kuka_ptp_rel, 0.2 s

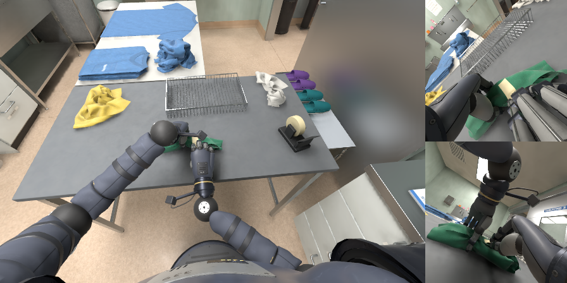R joints -3 4 -48 96 -101 -48 103, 492 18 896, 88 7 -46, 47 -8 88, 0, tips 15 41 125, 21 51 126, 5 48 126, -13 47 122, -28 49 110. L joints 32 20 -49 102 13 -78 42, 545 61 857, 2 -1 -100, -99 17 -2, 14, tips 16 -29 124, 21 -58 125, 4 -58 125, -13 -53 122, -27 -58 109. Torso joints 736. Base. Head -6 54. Camera 123 -7 1438, 58 -6 -81, -10 -99 0

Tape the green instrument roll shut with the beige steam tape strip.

R: PTP_REL {A1 -0.09, A2 0.09, A3 -0.18, A4 -0.16, A5 -0.26, A6 -0.23, A7 0.34}
L: GRIP(12.5)
